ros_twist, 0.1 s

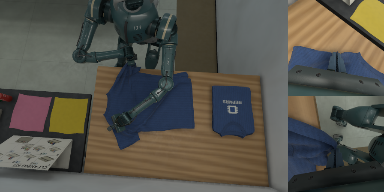R 181 25 808, -13 -1 -99, -88 -45 13, 3. L 679 86 847, 37 -40 -83, -73 -68 0, 3. Base. Camera 646 311 2018, -20 -9 -98, -36 93 -1

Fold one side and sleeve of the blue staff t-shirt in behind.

right_twist: {linear: {x: 0.000, y: 0.000, z: 0.000}, angular: {x: 0.00, y: 0.00, z: 0.00}}
right_gripper: {position: 0.000}
left_twist: {linear: {x: -0.090, y: -0.035, z: 0.005}, angular: {x: 0.12, y: 0.11, z: -0.45}}
left_gripper: {position: 0.002}
cmd_vel: {linear: {x: 0.000, y: 0.000}, angular: {z: 0.00}}
